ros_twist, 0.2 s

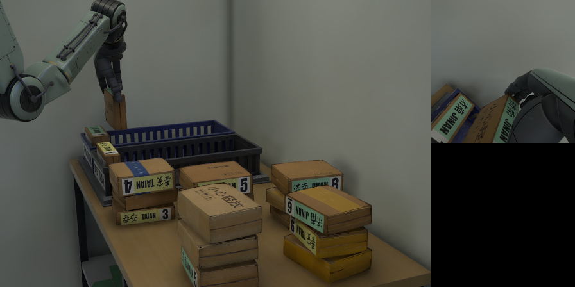R 497 322 212, 18 -2 -98, 13 99 0, 115, tips 20 -19 143, 28 131 146, 5 130 148, -16 126 145. Base. Camera -22 -1221 521, 46 84 -27, 88 -48 -1

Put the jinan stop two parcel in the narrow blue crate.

twist: {linear: {x: 0.005, y: 0.006, z: -0.111}, angular: {x: 0.03, y: -0.01, z: 0.00}}
gripper: {position: 0.115}
thumb: {thumb_x: 0.000, thumb_y: 0.000, thumb_z: 0.000}
index: {index_x: 0.000, index_y: 0.000, index_z: 0.000}
middle: {middle_x: 0.000, middle_y: 0.000, middle_z: 0.000}
ring: {ring_x: 0.000, ring_y: 0.000, ring_z: 0.000}
cmd_vel: {linear: {x: 0.000, y: 0.000}, angular: {z: 0.00}}
